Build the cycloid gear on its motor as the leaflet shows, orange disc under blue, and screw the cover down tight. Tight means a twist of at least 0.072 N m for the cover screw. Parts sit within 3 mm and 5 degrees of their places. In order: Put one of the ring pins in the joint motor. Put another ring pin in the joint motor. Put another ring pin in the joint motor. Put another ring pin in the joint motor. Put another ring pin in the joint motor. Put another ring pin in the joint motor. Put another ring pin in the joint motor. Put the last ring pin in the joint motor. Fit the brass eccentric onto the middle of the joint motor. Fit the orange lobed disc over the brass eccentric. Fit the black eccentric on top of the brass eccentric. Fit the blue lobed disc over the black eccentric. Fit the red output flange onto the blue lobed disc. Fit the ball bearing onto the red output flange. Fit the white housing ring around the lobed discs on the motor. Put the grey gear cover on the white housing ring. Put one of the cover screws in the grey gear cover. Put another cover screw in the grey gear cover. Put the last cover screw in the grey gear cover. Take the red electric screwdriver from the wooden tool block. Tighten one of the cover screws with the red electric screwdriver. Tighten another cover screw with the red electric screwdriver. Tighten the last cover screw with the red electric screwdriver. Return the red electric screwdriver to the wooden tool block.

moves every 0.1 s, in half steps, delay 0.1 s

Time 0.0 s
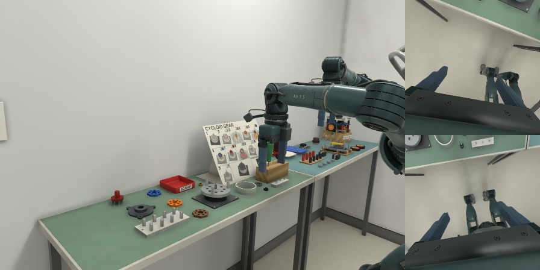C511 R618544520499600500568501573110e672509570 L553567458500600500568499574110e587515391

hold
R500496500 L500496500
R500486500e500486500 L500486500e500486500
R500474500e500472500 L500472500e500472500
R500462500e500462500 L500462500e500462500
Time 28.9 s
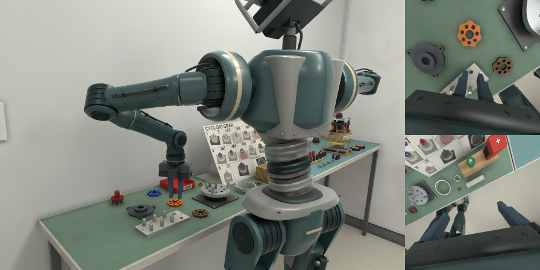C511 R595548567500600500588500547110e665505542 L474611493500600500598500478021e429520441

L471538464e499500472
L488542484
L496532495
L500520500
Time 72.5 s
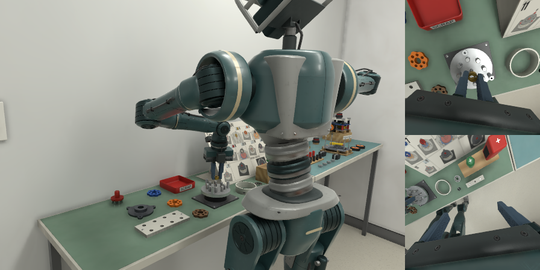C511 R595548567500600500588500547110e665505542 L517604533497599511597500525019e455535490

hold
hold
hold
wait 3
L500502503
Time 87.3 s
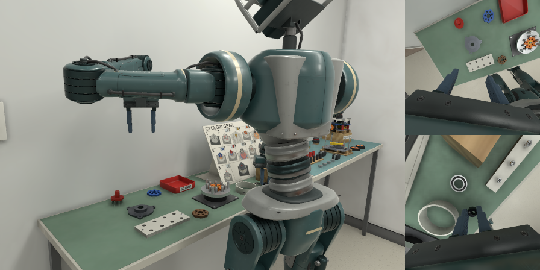C511 R572619557500600500600500505020e639530558 L450548489500600500599500514064e431507417

R405466458499442498500
R403468455500442500500
R404468456500444500500
R404468456500442500500
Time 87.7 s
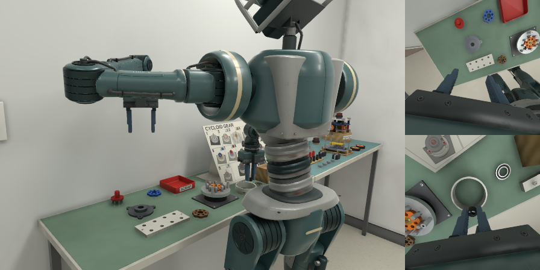C511 R552611548500600500589500546020e621530564 L450548489500600500599500514064e431507417

R401468456498442501500
R401468456498442501500
R405470458500444500500
R416484461501446502500
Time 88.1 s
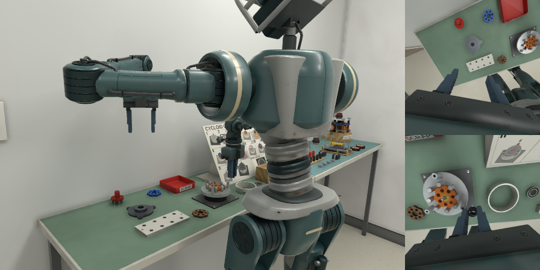C511 R530604539500600500561500579020e598529565 L450548489500600500599500514064e431507417

R434500470500450503500
R466516485498466501500
R489526496500484500500
R500520500
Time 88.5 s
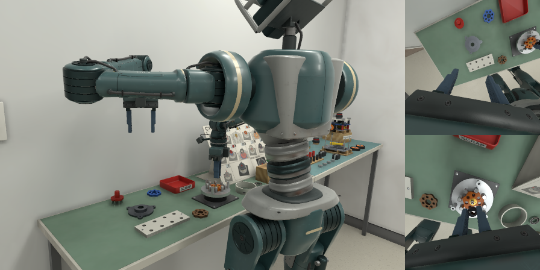C511 R516604532500600500529500596020e583530562 L449548489500600500599500514064e431507417

R500506500
hold
hold
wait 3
R496502501
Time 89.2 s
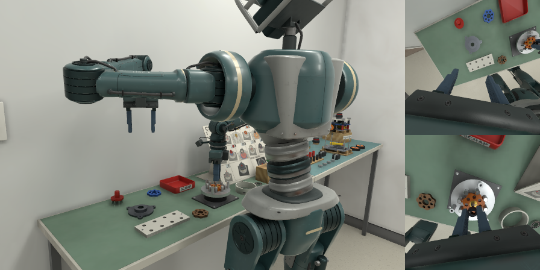C511 R516606532500600500528500596020e583530562 L450548489500600500599500514064e431507417

R493506504500498500500
R494518502
R497530500
R500532500
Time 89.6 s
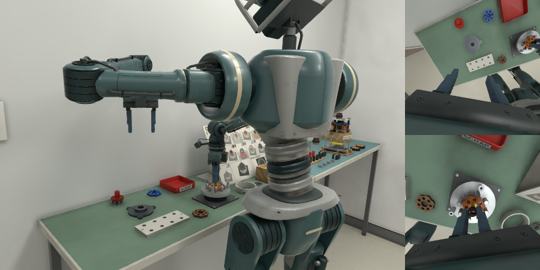C511 R515609533500600500527500596020e581532561 L450548489500600500599500514064e431507417

R500526500
R500516500
hold
hold
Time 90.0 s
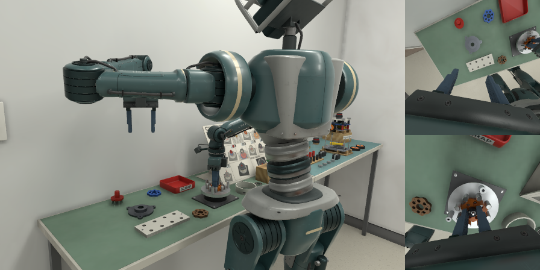C511 R515613533500600500527500596020e581534560 L450548489500600500599500514064e431507417

R500502500500500500514 L500520516498496501513
R500498500500500500506 L501542531498490501500
R500478500 L501564547500486500500
R504454502500504500500 L500578558500482500500
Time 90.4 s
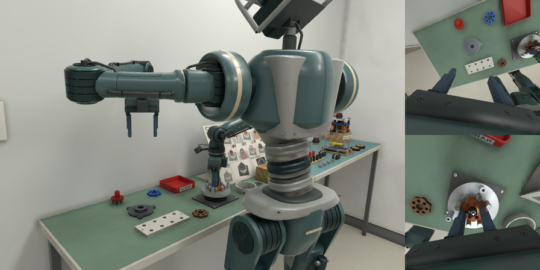C511 R515612533500600500527500596027e581534560 L450554494500600500598500519076e430508421

R519438507500510500500 L502586564501480502500
R538432520500518500500 L504588565501478502500e495520568
R562434529499522498500 L502588567501478502500
R578438533499524498500 L499586567501478502500
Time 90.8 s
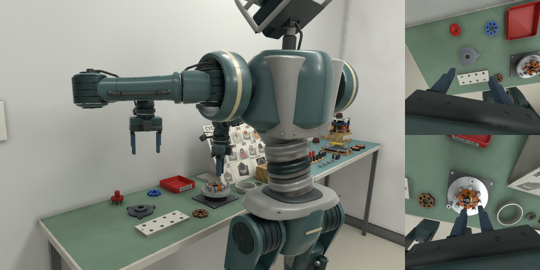C511 R521599535500600500536500593026e587527564 L450573508500600499594500534077e428512434

R587442536500524500500 L501588565503480500500
R588442538500524500500 L502590567503480500500
R588442538499524498500 L502590567501478502500
R585440537499524498500 L502588567501478502500
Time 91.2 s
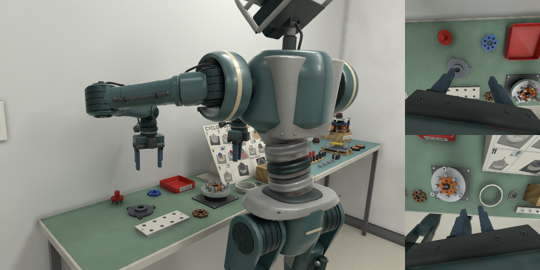C511 R540586543499600500552500585026e607519568 L451592522500600500587500549077e430520449

R585442537499524498500 L501588568501478502500
R588442538502524499500 L501586565503480500500e536542572
R588442538502524499500 L501576560503482500500
R588440538499524498500 L501564550501484502500
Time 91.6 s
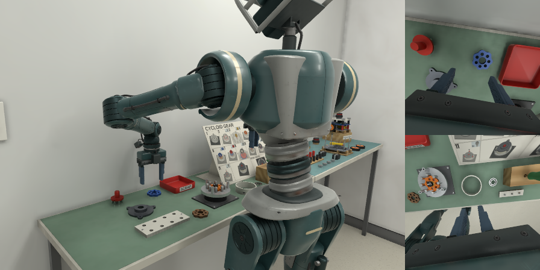C511 R561571552499600501569500573026e635510563 L451613537500600499578500563077e439532468

R585442537499522498500 L499544535501488502500
R585442537499524498500 L498526523
R585442537500524497500 L501512510503498500500
R584444536502522499500
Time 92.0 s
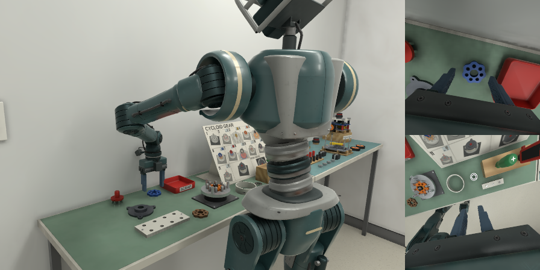C511 R577560559500600500579501561026e651507555 L451620543500600500574500567077e443536473

R574448534500520500500
R562456529499518498500
R544472520500512497500 L498500501
R526484512502508499500
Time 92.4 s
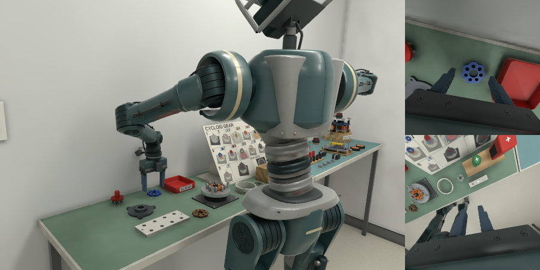C511 R592550566500600500587501549026e663505544 L451620543500600500574500567077e443536473

R512492505
hold
hold
hold
hold
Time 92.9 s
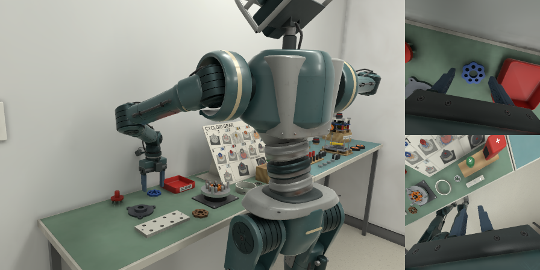C511 R595548567500600500588500547026e665505542 L451620543500600500574500567077e443536473

L506512500
L508522501
L508524501
L503518500
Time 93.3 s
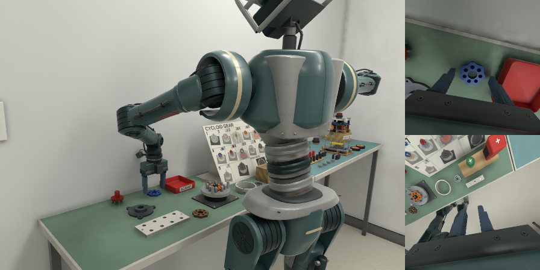C511 R595548567500600500588500547026e665505542 L452623543500600500574500568077e444537474

L500510500
hold
hold
L500500500498500501460
L500500500498498501460
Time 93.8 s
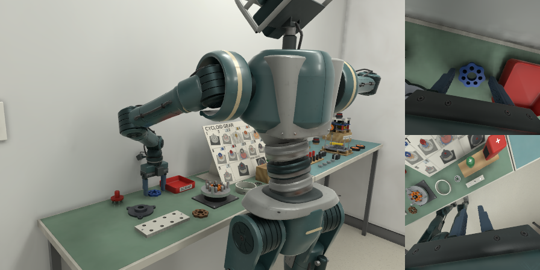C511 R595548567500600500588500547026e665505542 L453624543500600500574500568077e445539475

L500500500500500500460
L500500500500500500460
L500500500500500500460
L500500500500500500490
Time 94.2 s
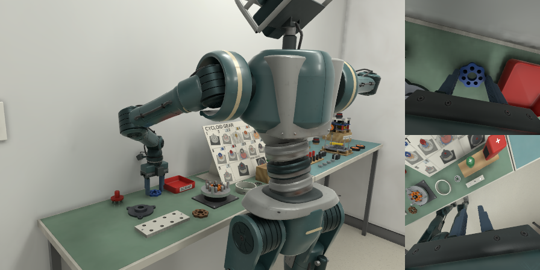C511 R595548567500600500588500547026e665505542 L453624543500600500573500568058e445539475

L500500500500500500490
L500500500500500500490
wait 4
L503476500
L510452499
L540448494e483472493
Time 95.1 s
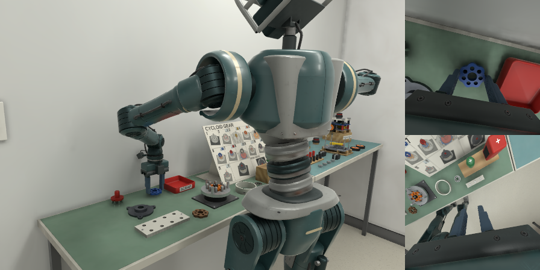C511 R595548567500600500588500547026e665505542 L453621543499600500574500568057e445538474

L576458487e490478498
L599466483e498488504
L605470483500500497500e504496510
L608472484e510500518
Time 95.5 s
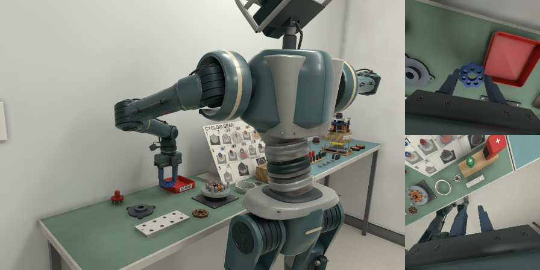C511 R595548567500600500588500547026e665505542 L470612540499600500574501568057e442533474

L608472484e517502525
L608472484e522502531
L606472482e526502536
L608470484500502500500
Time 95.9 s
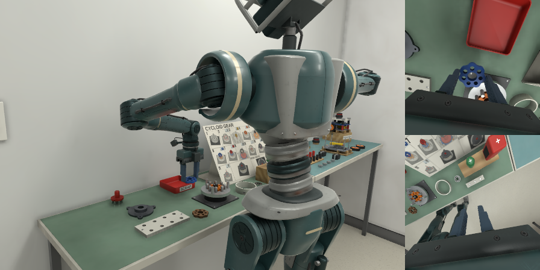C511 R595548567500600500588500547026e665505542 L493606536500600500574500568057e445533479

L605472483
L590486485
L572504488
L540520494
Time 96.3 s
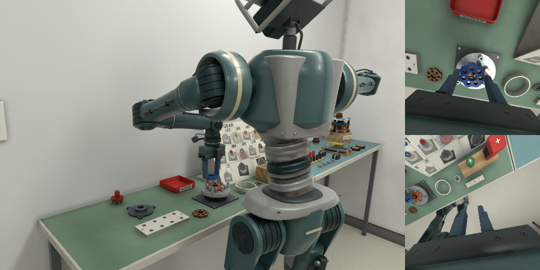C511 R595548567500600500588500547026e665506542 L513602533499600500574500567057e453535487

L513526497
L502518499
hold
hold
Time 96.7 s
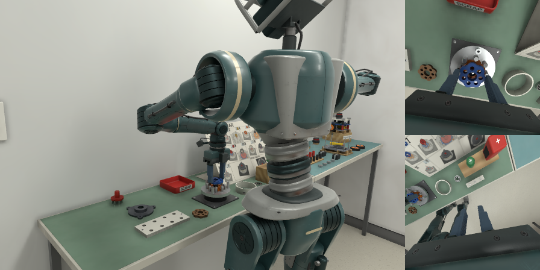C511 R595548567500600500588500547026e665506542 L517606532499600500574500567057e457538489

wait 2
L500506500
L500510500499498498500
L500516500
L500516500
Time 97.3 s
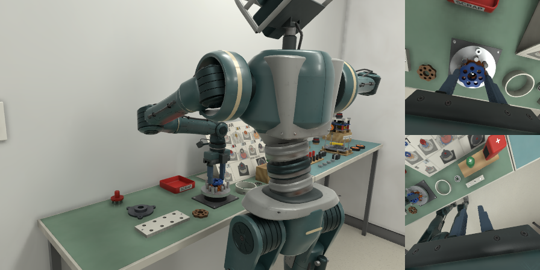C511 R595548567500600500588500547026e665506542 L517607532500600500574500567057e457539489

L500512500
hold
hold
L500500500498500501514
